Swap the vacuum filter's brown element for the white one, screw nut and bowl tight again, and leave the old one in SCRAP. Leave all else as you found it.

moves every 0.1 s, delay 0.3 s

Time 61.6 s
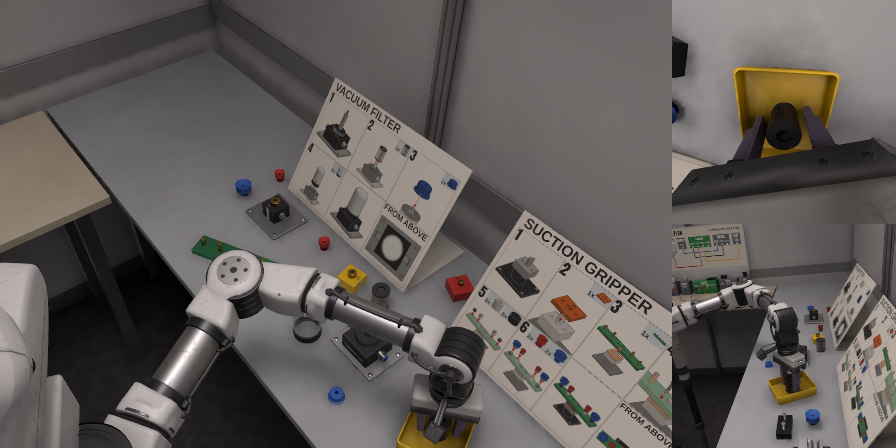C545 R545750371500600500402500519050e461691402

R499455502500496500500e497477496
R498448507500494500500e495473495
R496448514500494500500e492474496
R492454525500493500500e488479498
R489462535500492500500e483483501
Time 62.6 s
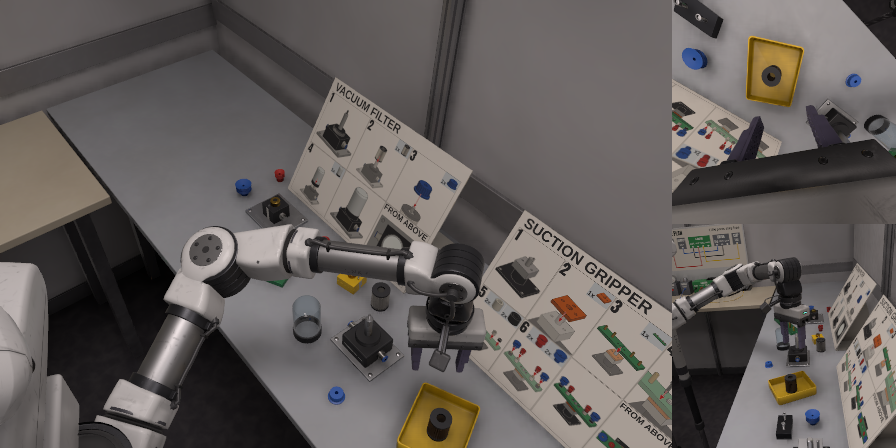C545 R541716384500600499400500504060e454676401

R482501554501492500500e485502505
R483503553501492500500e488503504
R483506553501492500500e491506504
R483513551500492500500e493509505
R485521547500492500500e493511505
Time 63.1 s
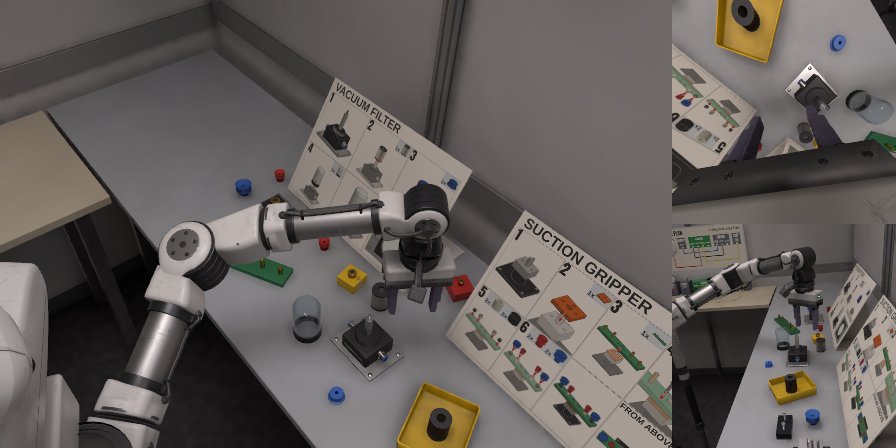C545 R532714411500600499400500490060e445676404

R488532538500493500500
R491539528501494500500
R495538515501495500500
R498529506501496500500
R500515501500497500500
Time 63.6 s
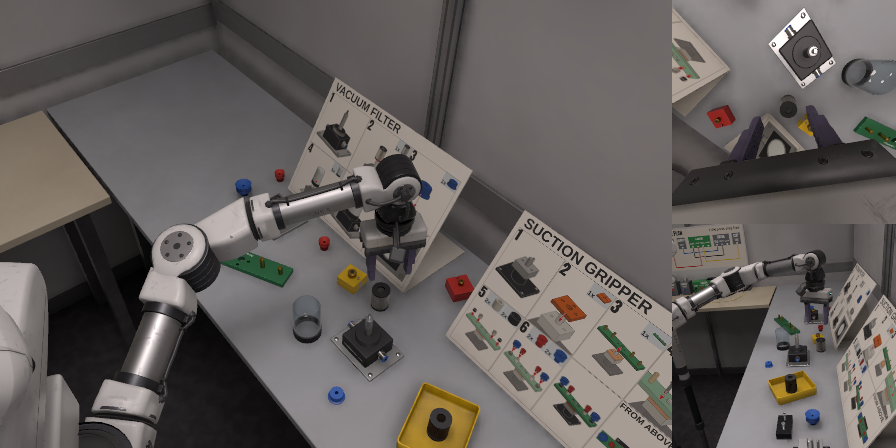C545 R525722435500600499403500477060e441681406

hold
hold
hold
hold
R500500500
